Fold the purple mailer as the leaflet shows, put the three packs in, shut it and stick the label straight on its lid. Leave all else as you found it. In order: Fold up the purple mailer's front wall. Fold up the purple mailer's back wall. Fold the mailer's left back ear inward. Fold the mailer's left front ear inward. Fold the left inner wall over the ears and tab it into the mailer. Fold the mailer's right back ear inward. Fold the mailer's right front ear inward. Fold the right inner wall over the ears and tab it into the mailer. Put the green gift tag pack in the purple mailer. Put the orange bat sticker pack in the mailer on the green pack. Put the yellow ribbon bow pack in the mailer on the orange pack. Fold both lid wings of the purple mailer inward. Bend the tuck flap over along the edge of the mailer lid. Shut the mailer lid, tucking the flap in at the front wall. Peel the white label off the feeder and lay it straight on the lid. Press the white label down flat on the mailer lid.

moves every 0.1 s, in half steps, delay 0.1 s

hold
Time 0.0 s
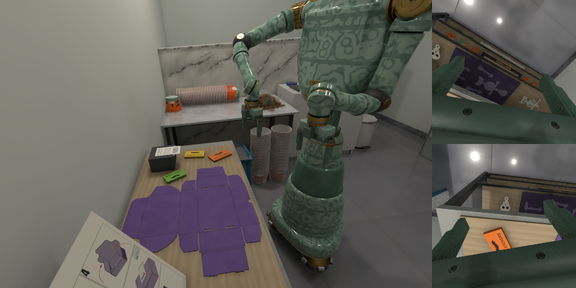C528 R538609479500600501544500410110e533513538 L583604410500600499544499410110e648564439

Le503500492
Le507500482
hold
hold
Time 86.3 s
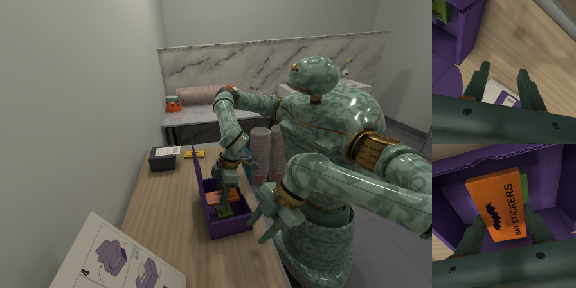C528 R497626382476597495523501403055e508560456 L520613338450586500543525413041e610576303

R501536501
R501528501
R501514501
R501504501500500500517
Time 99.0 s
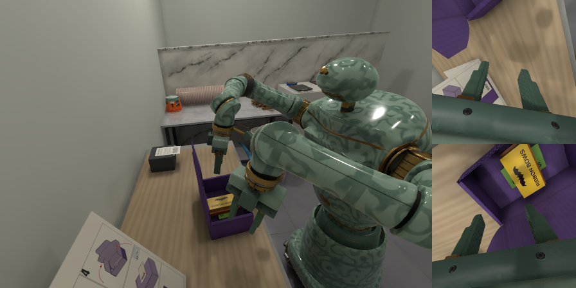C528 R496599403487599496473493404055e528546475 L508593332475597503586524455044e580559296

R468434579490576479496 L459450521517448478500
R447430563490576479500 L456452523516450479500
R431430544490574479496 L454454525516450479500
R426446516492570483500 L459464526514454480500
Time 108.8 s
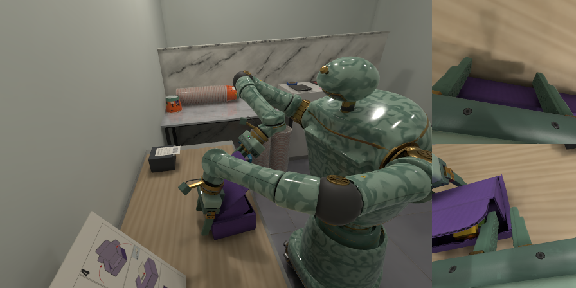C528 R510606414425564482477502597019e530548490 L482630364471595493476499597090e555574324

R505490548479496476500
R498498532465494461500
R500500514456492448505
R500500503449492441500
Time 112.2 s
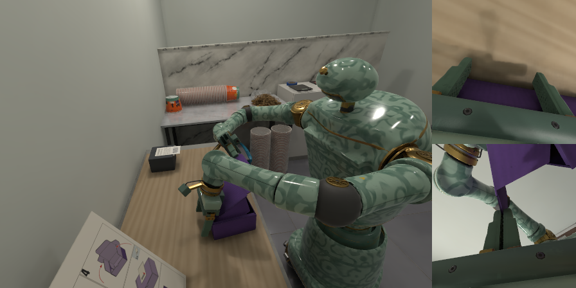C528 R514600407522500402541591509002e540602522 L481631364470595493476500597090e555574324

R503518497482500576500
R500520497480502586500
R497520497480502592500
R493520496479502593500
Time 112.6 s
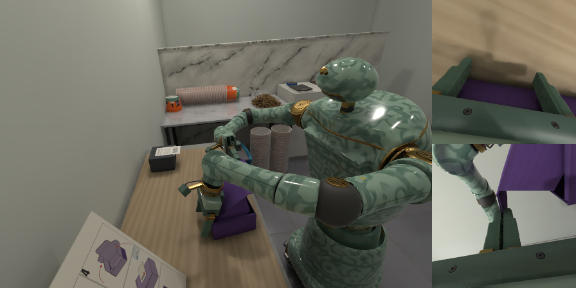C528 R515604407522500403488599497002e541607521 L481631364470595493477499597090e555574324

R490518496479502593500
R486516497479502590500
R485512495480502583500
R486510497482502570500
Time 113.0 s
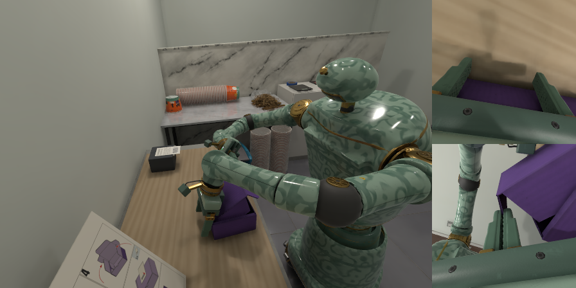C528 R512608406522501403431570485002e541614518 L481631364471595494477499597090e555574324

R490504498486502552510
R499498501497502506505e501496501
R510494502508502459508
R514488503514500434500
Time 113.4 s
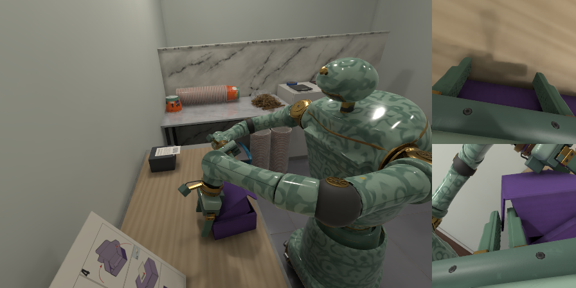C528 R511609406522500402418554482006e542615518 L481631364470595493476499597090e555574324

R514486506517500428528
R508488514515500438500
R502488526514500454506
R499486540513498482500
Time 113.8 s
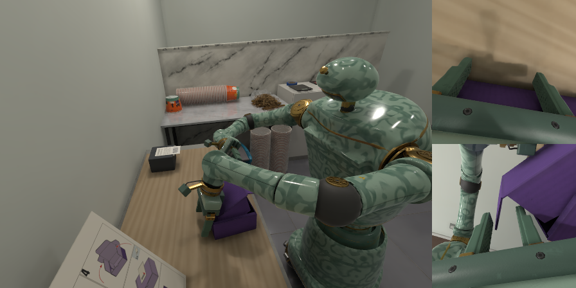C528 R513607408521500402452587490041e542610522 L481631364470595493476500597090e555574324

R498484549517494512504
R501480533521490541500
R504478507524486563503
R509476494528486573500
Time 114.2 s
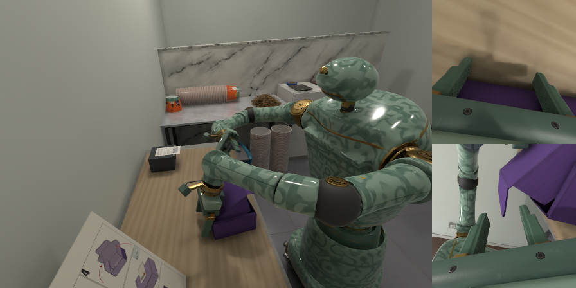C528 R513603415525516404440580498048e542600525 L481631364470595493476500597090e555574324

R507474493528486575503
R506474494528484575500
R503472494527484574503
R501472496527486574500
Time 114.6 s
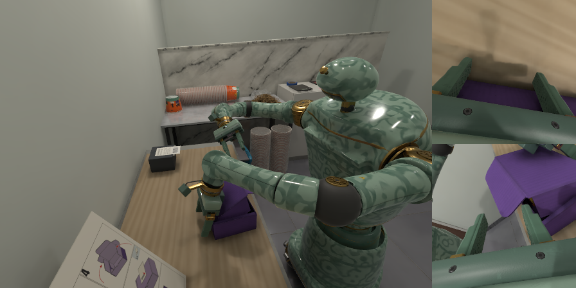C528 R514598414517547414407537502054e537589522 L481631364470595493476500597090e555574324

R501470496527486574503e487438487
R500468494527486574500
R499468496528486573503
R497472491533490568500
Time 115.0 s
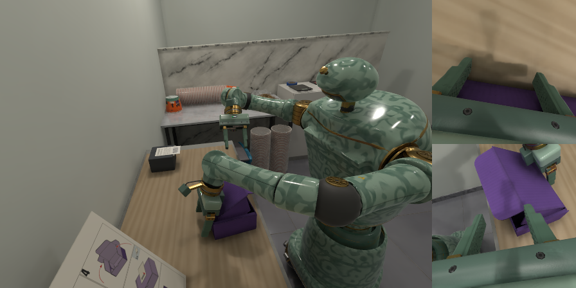C528 R514591413494567426402484493060e535577519 L481631364470595493476500597090e555574324

R497478486537496561505
R498496472549508545500
R496512462559522529505
R495520452565534521500
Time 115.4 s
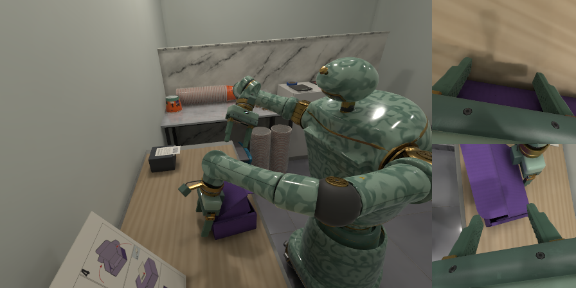C528 R513589409466580450414452482070e529559502 L481631364470595493476500597090e555574324

R498520455563538517500
R500512472541526511500
hold
hold
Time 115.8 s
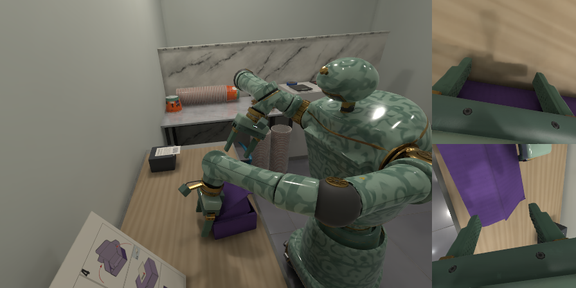C528 R512592401451586489416450481070e530544479 L481631364470595493476500597090e555574324

R503500500500500500500
hold
hold
R500514503499498499500
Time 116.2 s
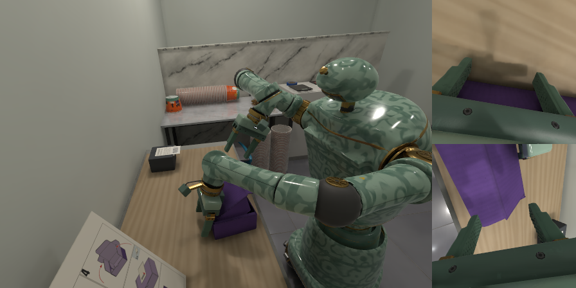C528 R513592401451586489416450481070e530544479 L481631364470595493476500597090e555574324

R499530501499496499500
R497536503500494500500
R497536503
R492540500500498500500
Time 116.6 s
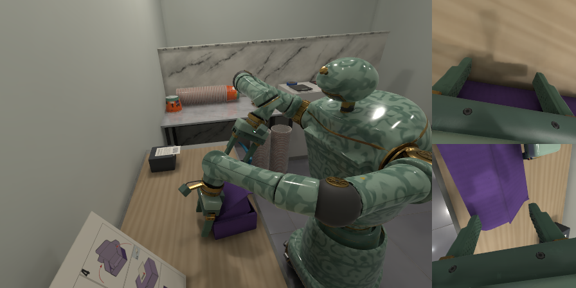C528 R512598401451587488416450479070e528548480 L481631364470595493476500597090e555574324

R485544495
R477542494
R470536492
R469522491
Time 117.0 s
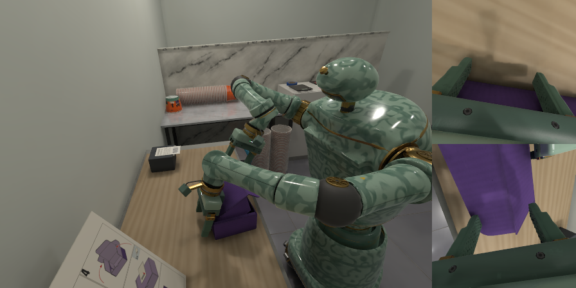C528 R508607401452587487416450478070e525554479 L481631364470595493476500597090e555574324

R470512492
R473504492
R476500493
R485502495 L508504500499494501500
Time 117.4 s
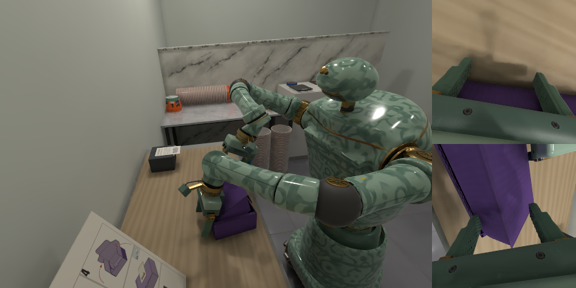C528 R502610399452587488416451478071e524556478 L481631364470595493476500597090e555574324

R496508499 L514508500499490504500
R503514500 L511510500497494506500
R506516500 L503512500496498507500
R506516500 L499512501496500510500
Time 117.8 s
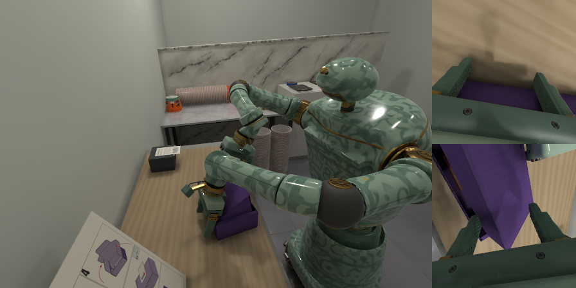C528 R502612399452587488416450478071e524557478 L482631364468595492471499596090e555574322

R506514500 L496514501494502511500
R504508499 L494514500494502511500
L496514499493502510500
hold
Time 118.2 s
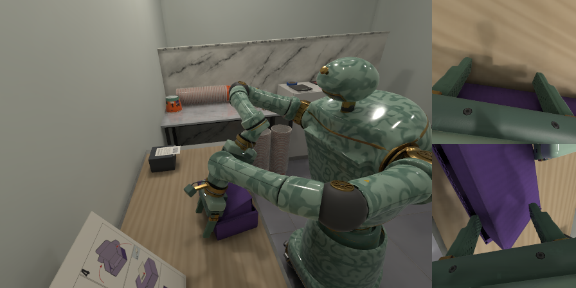C528 R503615399452587488416450478071e523558478 L481632364462592490471498596090e556575321

hold
hold
R508494503 L497514494496494507500
R518488507499500501495 L496516490493490510500
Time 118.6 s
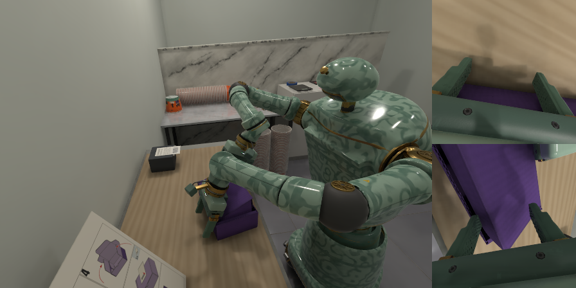C528 R504615399452587488416450478071e523558478 L481632363461591489470498595090e556575321

R522478509 L496514490493492510500
R521470507500500500479 L496512496496496510500
R511468503499496499500 L497510497497498508500
R500468500494492500489
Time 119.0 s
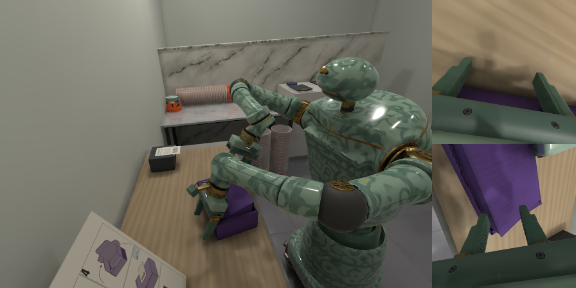C528 R507609401452586486416450478044e525555480 L481632362458589485467500594090e556575321

R487476498492488500500
R479484495489486500497
R473502492489486500500
R473516492489486500500
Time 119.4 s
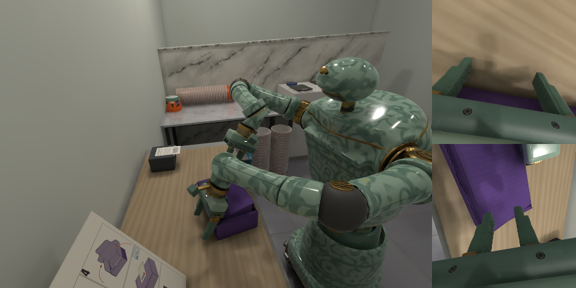C528 R503606400454585475419448474030e525558486 L481632362458589485467501594090e556575321

R480526491492488500500
R487530496494492500500 L500506497
R494536497 L503490497
R500540500 L507470499
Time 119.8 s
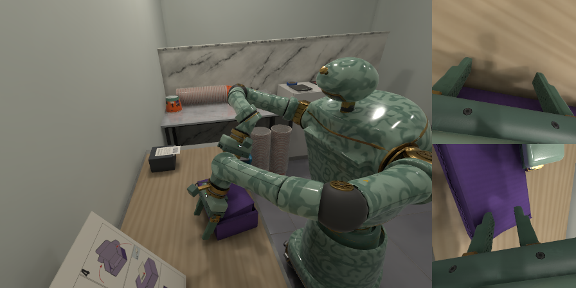C528 R500613399456584469420447471030e523564488 L481632362458589484467501594090e556574321

R501534499 L508454500
R500528500 L507450499
R500520500 L507450496
R500516500 L507452493
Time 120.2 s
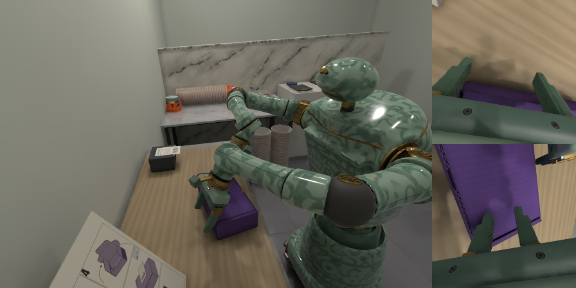C528 R500618399456584469420447471030e522567488 L482622362456589484466500594090e558569319

R500512500 L506452494
R500512500 L506456494
L501470496
hold
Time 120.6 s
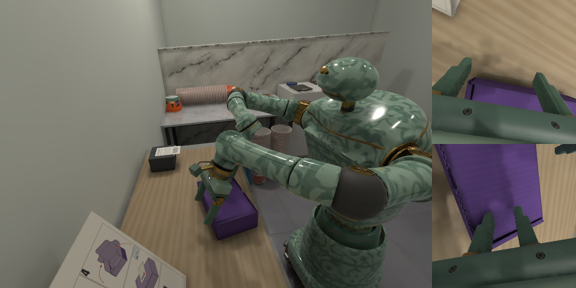C528 R501619399455584469420447471029e522567488 L484613360456588484466500594090e560564319

L500500500
hold
R499504501 L501500499
R497478506 L505494485
R493448515 L510488470
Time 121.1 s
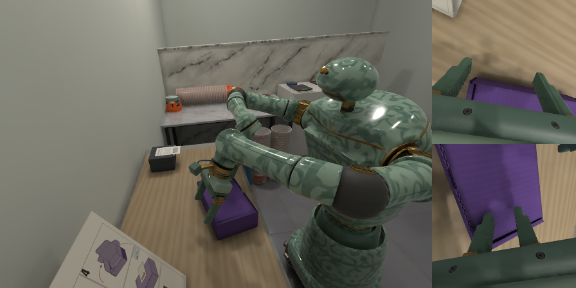C528 R500618399456584469420447471030e522567489 L484613359456589484466500594090e560564318

R487430535499500504500 L515486463
R479434559496498507500 L516486465
R466456580493494513500 L515486463500502500500
R456478595490494515500 L513486465497506500500
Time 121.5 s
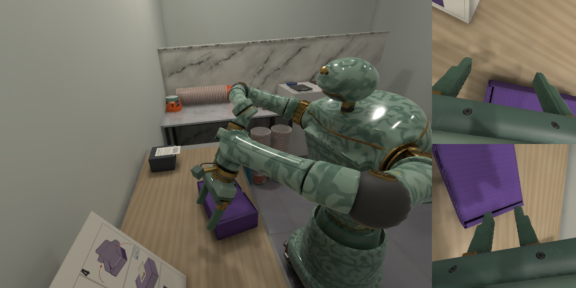C528 R495605411452581466424442471030e528564502 L487610351456589485467500594090e565562311

R453490601488494520500 L516488465497510500500
R452494605488492520500 L516488465497510500500
R453496607488492520500e573540599 L516488465496512501500
R453496607488492520500 L516488465496514501500
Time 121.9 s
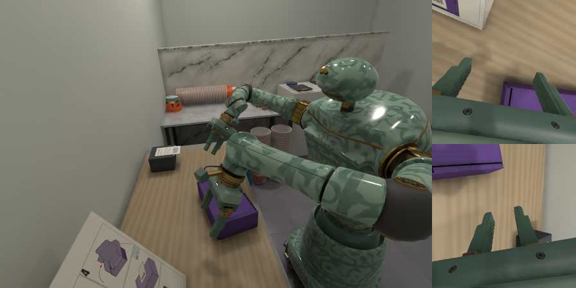C528 R485604433444570456434430473030e541573525 L490608344454588486474502597090e570562305

R453494604488492520500 L518488466496518501500
R452496605488494520500 L518490466494520503500
R452496605488494520500 L516490465493522501500
R453494607487492521500 L519490465493522501500
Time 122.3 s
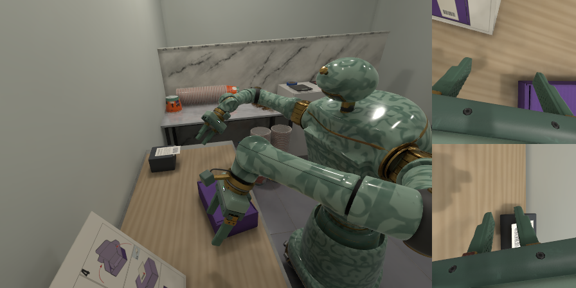C528 R475603455437557447446419476030e557580538 L493606336451587489489506599090e577562298

R453494604488492520500 L519490465493522501500
R453498598488494520500 L518490466493524501500
R452514574491494517500 L518490466494524503500
R454530547493496513500 L516490468494522503500
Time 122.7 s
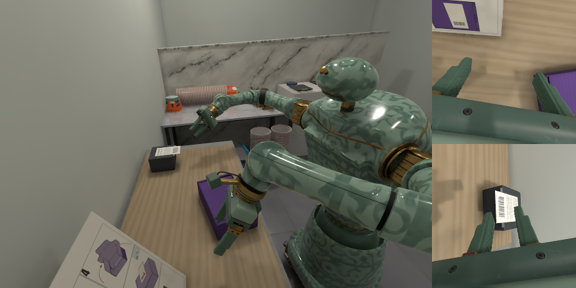C528 R464604476433543440459411481030e565584543 L497604329449586493506511599090e584563291

R471524519496498507500 L510494479496512501500
hold
R500498500
L503500500500500500500
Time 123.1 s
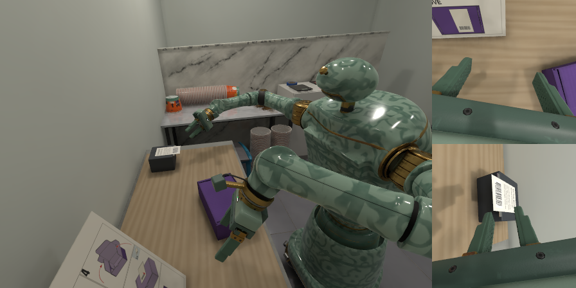C528 R461607478432540438462409482030e564584542 L498603327448585495511513598090e587563290

L501500499
hold
hold
hold
R486520480491498511497
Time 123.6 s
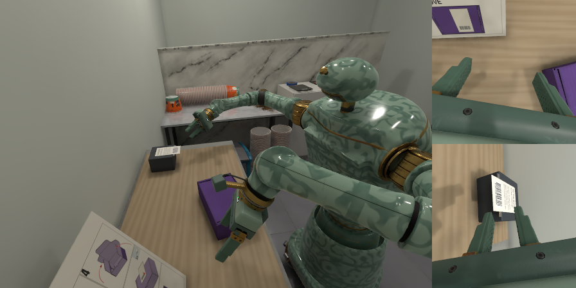C528 R461607478432540438462409482030e564584542 L498603326448585495511513598090e587563290

R472542463481498521500
R465552458480500522500
R465546464483502520500
R468534470486504514500
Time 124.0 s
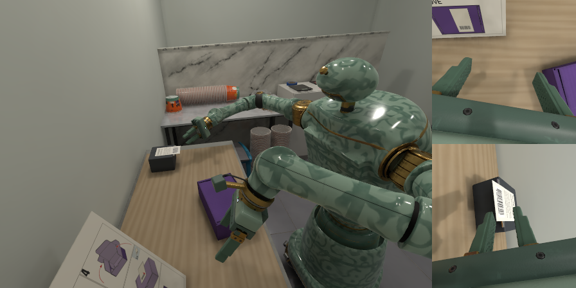C528 R455615471429524434474404492027e557592538 L498603326448585495511513598090e587563290

R471522473491502508500
R472510474
R472504474
R483502483
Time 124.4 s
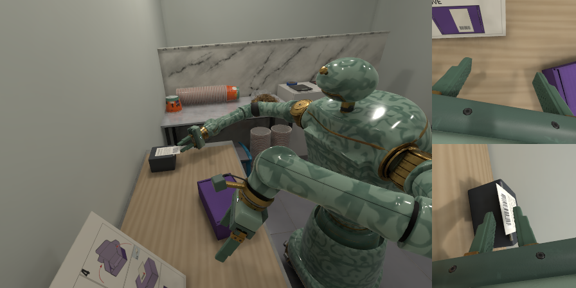C528 R448620465427517433479402497027e551599533 L498603327448585495511513598090e587563290

hold
hold
R500498500
R500498500500500500473
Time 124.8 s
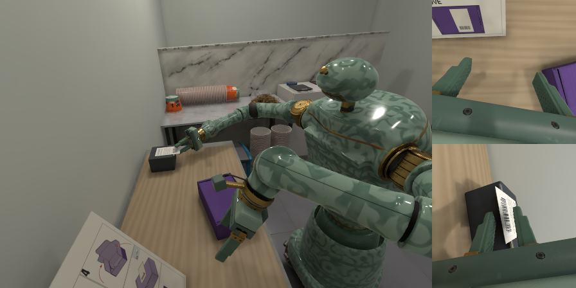C528 R447620464427517434479402497027e550599533 L498603327448585495511513598090e587563290

hold
hold
hold
hold
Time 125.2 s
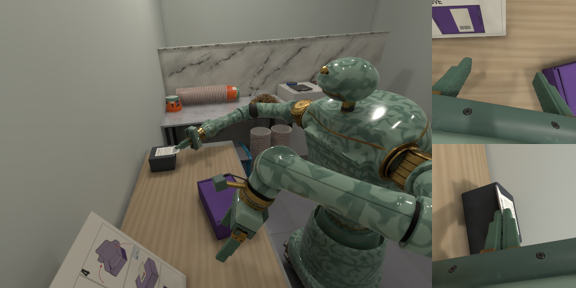C528 R447619464427516433480402498000e550599533 L498603326448585495511513598090e587563290

hold
hold
R503502500
R506494500
R513480502
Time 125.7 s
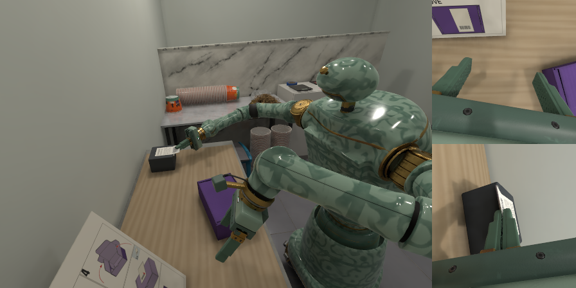C528 R446619464427517434480402498000e550598533 L498603326448585495511513598090e587563290

R520464503e514478514
R527456505e520476517
R527458502e520468517
R528456503
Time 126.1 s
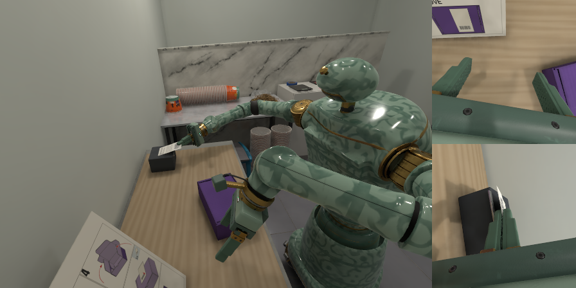C528 R451612464427517434479402497000e554592536 L498603327448585495511513598090e587563290

R531458503
R530466505
R525472503
R517484500500500500500
